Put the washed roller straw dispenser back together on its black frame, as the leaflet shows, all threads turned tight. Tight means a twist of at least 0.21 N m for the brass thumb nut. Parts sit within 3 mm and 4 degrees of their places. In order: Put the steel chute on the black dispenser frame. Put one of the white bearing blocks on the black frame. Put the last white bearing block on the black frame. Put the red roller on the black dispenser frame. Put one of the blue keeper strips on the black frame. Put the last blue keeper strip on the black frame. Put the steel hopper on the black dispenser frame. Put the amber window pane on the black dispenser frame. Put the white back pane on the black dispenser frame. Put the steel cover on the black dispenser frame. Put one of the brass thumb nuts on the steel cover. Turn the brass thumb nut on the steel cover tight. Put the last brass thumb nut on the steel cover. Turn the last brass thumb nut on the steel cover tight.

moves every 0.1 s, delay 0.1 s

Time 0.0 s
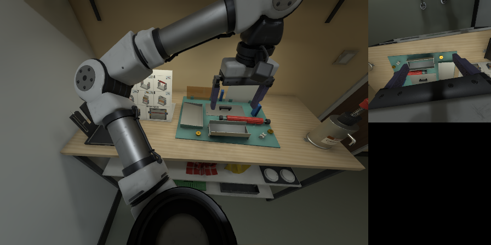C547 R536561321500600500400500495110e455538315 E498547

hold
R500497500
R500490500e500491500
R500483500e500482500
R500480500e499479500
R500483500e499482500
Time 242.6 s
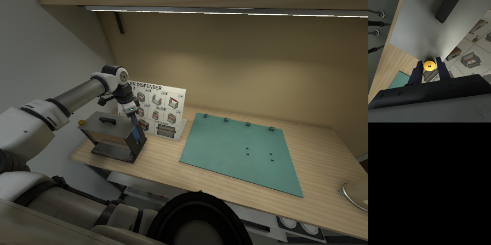C546 R441609354501600500427500569033e423547266 E514546

R500500500500480500500
hold
hold
R500500500500516500500e497508501
R500500500500540500500
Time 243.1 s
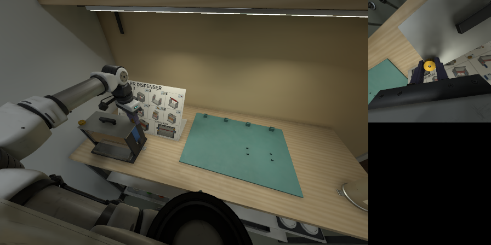C546 R441609354501600500422501562027e423546266 E514546

R499500500500554500500
R500501500500559500500
R500501500500559500500
R500501500500559500500
R500501499500559500500
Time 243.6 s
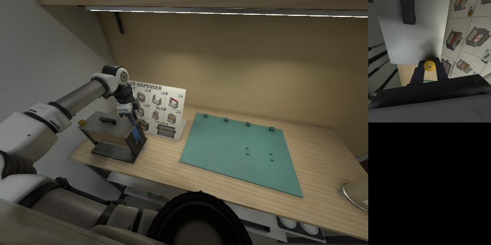C546 R441609354500600500528500596027e420554267 E514546

R500501499500559499500
R500501499500560499500e496517501
R500501499500560499500
R500501499500559499500
R500501499500559499500
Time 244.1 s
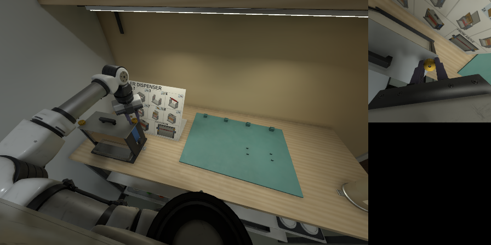C546 R441609354500600500598500517026e419561268 E514546

R499501498500559499500
R499502498500559499500
R499502498500559499500
R499502498500559499500e500498498
R499502498500560499500
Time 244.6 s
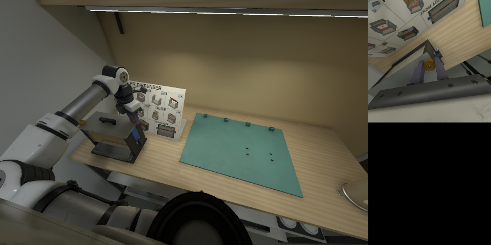C546 R441609354500600501559500419027e418564268 E514546

R499502499499560500500
R498502499500559500500
R498502499500559500500e500499499
R498502499500559500500e501491498
R498502499500559500500
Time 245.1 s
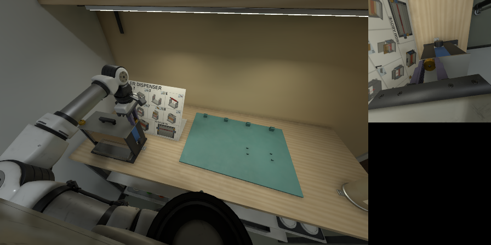C546 R441608354501600500454501411027e418564268 E514546

R498502499500559500500
R498502499500559500500
R499502499500549500500
R499502500500533500500
R499502500500523500500
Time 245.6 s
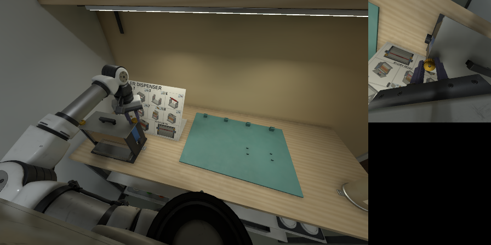C546 R441608354500600500403500477026e418567269 E514546

R499502500500520500500
R499502500500520500500
R499502500500520500500
R499502500500514499500
R499502500500506499500
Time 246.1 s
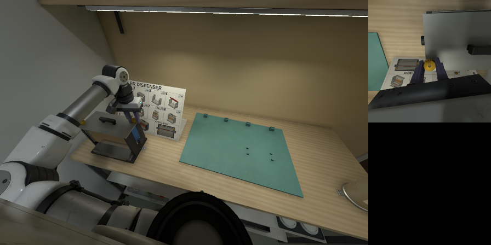C546 R441608354500600500400500508026e418568269 E514546

hold
hold
R500500500500500500500
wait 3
R499500500500500500510
R500500500500500500507
hold
hold
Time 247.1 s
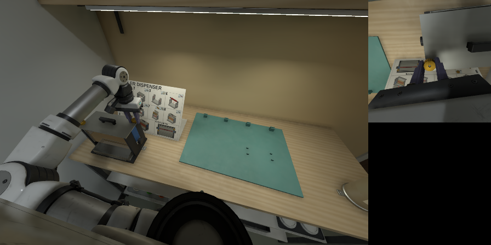C546 R441608354500600500400500510032e418568269 E514546

R500500500500497500500
R500501500500478500500
R499502500500457500500
R499502499500446500500e502479494
R499502499500443500500
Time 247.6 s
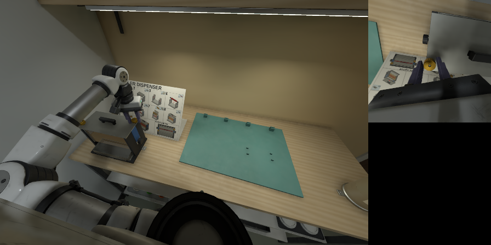C546 R441608354500600500409500458033e418563268 E514546

R500502499500443500500
R500502500500444500500e502488498
R500502501500443500500
R500502500500443500500
R499502500500443499500
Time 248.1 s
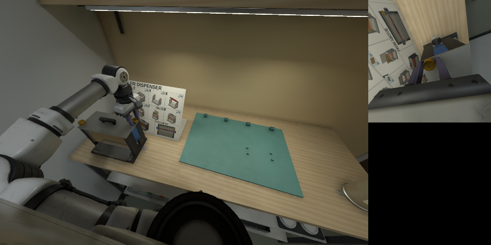C546 R441609354500600500483501402033e420556267 E514546

R499502501500443499500e501496499
R500502501499443500500
R500502500499444500500
R499501499500444500500
R498501499500443500500
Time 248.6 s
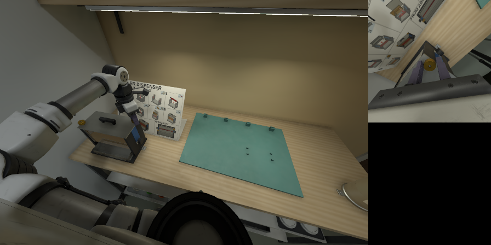C546 R441609354501600500577500436034e421551266 E514546

R499501499499443500500e503491499
R500501499499443500500e500500500
R500501499500443500500e498506500
R499501499500443500500
R500501500500444500500e500500500
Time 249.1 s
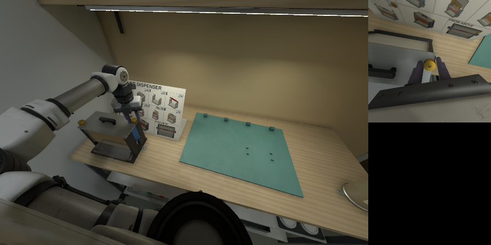C546 R440608354500600501593499537033e422548266 E514546

R501501500499446500467e499503501
R501501500500465500500
R500501500500487500500
hold
hold
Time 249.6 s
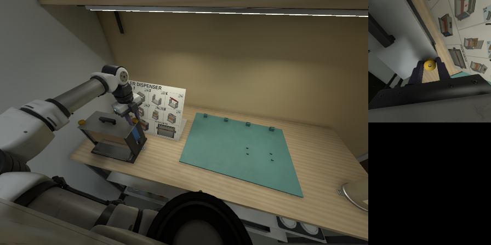C546 R441609354501600500553499585027e422549266 E514546

R499501500500500500500
R499501500500503500500
R499501500500522500500
R499502500500544500500
R499502500500555500500
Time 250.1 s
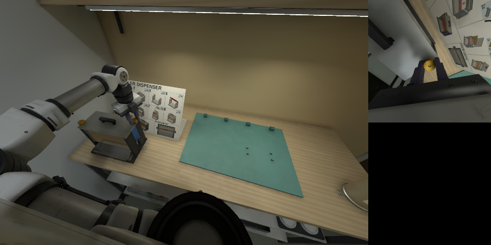C546 R441609354501600500577499564027e421551267 E514546

R499502499500558500500
R499502499500558500500
R499502499500558499500
R499502499500558499500
R499502499500557499500
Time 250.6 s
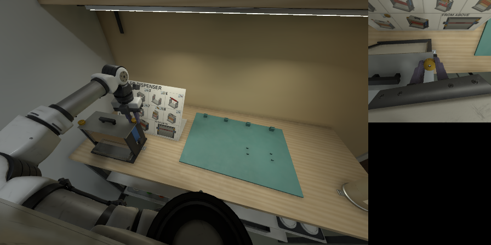C546 R441608354500600500596500474027e419558267 E514546

R499502499500544499500
R499502499500529500500
R499502499500522500500
R499502499500521500500
R499503499500520500500
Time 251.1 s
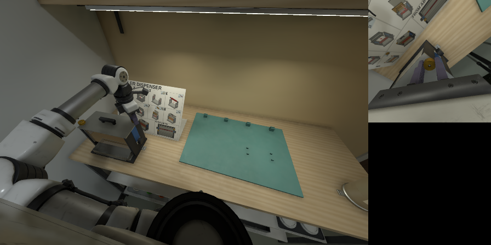C546 R441608354500600500561500421027e419561268 E514546

R499503499500521500500
R499503499500526500500
R499503499500532500500
R500503499499535500500
R500503499499535500500
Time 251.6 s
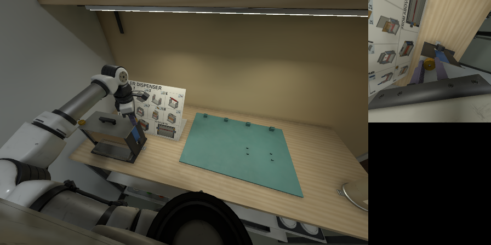C546 R441608354501600501518501402027e418563268 E514546

R500503499500528500500
R500500500500490500500
hold
hold
R500500500500500500500
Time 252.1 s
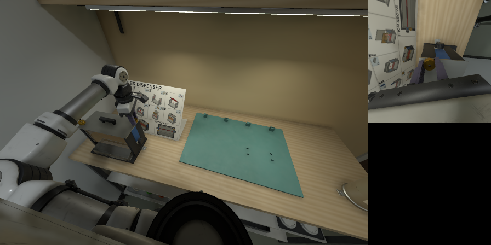C546 R441608354500600501509501400026e418563268 E514546

hold
R500500500500502500500
R500500500500509500500
R500500500500513500500
hold
R500500500500504500500
hold
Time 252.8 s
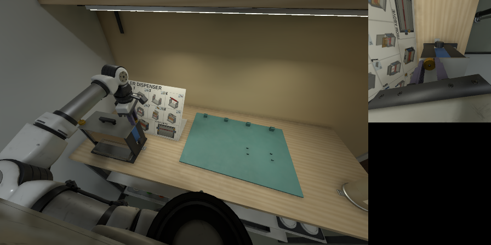C546 R441608354500600501498501400027e418564268 E514546

hold
R500500500500501500512
hold
hold
hold
hold
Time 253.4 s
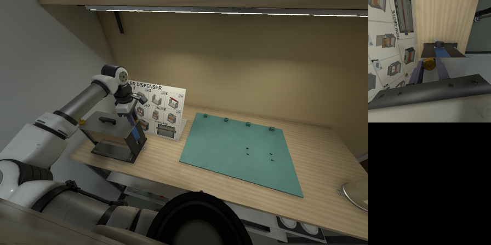C546 R441608354500600501497501400039e418564268 E514546

hold
R500498500
R500492500
R502483499e503486501
R505473498e506471498
R514469495500500500506e507469497
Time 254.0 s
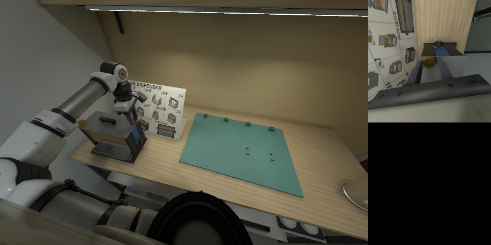C546 R442601354500600500497500400039e420557268 E514546

R529476489e505480497
R543485484500500500521
R552489481
R556490479500500500522
R556491479
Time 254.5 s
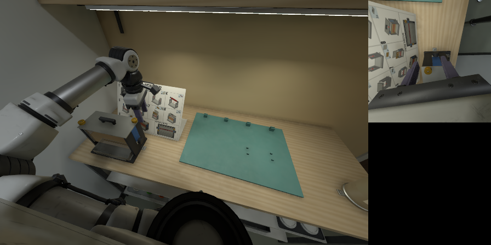C546 R465592345500600501497501400070e422548267 E514546

R553493480
R545494483
R535495487
R523497492
R513498496
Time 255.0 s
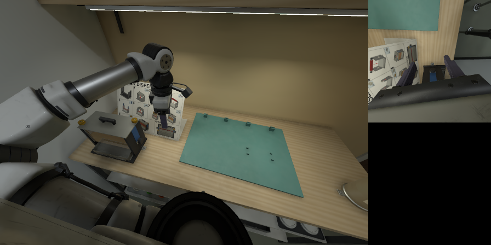C546 R486589337500600500497500400070e426543272 E514546

hold
R501500499
hold
R500500500
hold
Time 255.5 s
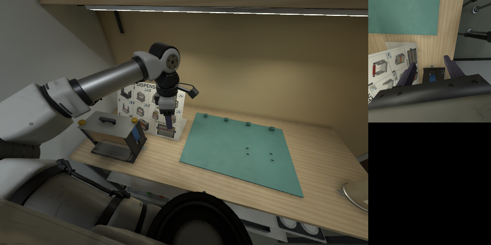C546 R487589336500600500497500400070e426542272 E514546

hold
hold
hold
hold
hold
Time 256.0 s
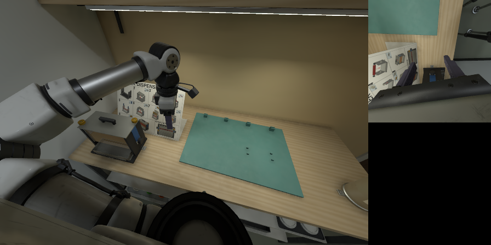C546 R487589337500600500497500400070e426542272 E514546

hold
hold
hold
hold
hold
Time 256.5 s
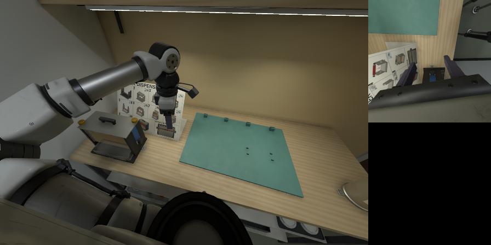C546 R487589337500600500497500400070e426542272 E514546

done
